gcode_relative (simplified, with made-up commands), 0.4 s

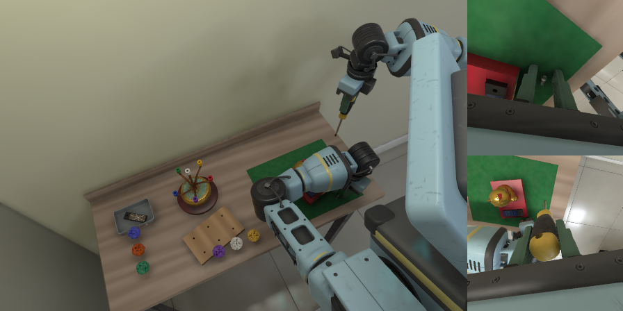R 522 -48 1086, -2 0 -100, 41 -91 -1, 33. L 377 -9 797, -3 11 -99, -93 -36 -1, 24. Base. Camera 86 445 1769, 51 -15 -84, -38 -92 -7

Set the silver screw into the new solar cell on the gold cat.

T1 G91 G1 X0.0 Y0.0 Z0.0 A0.0 B0.0 C0.0 S15.0
T2 G91 G1 X0.0 Y0.0 Z0.0 A0.0 B0.0 C0.0 S0.0
